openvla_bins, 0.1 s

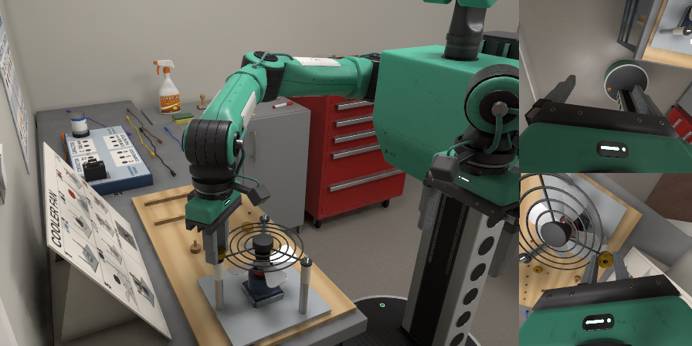R -76 139 727, 0 90 44, -41 40 -82, 28. L 282 98 576, 0 89 45, -45 -40 80, 110. Base. Camera 605, 1 -90 -44

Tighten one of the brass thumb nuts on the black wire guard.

128 128 128 129 165 147 0 128 128 128 128 128 128 255 128 128 128
